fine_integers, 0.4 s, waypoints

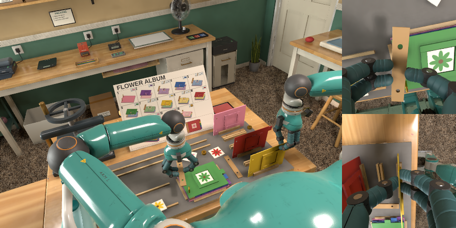R 317 -275 1009, 1 1 -100, -100 1 -1, 0, tips 0 -6 145, 12 7 146, -12 7 147. L 395 87 957, 1 -3 -100, -25 -97 3, 14, tips 0 16 129, 12 -15 130, -12 -15 130. Base. Camera -157 262 1638, 78 -23 -59, -35 -93 -10
31699,-27457,100917,-22005,22241,-44,0,0,-638,14497,1152,655,14605,-1151,670,14652,39537,8667,95691,30833,-3958,193,1442,0,1627,12874,1151,-1535,12995,-1151,-1515,12994,0,0,0

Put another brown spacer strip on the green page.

31714,-27433,100847,-22001,22236,-59,0,0,1571,13193,1152,-1072,13690,-1151,-1168,13708,38195,6805,95058,30969,-349,65,1057,0,1476,12843,1152,-1393,12947,-1151,-1270,12898,-11,-15,-6
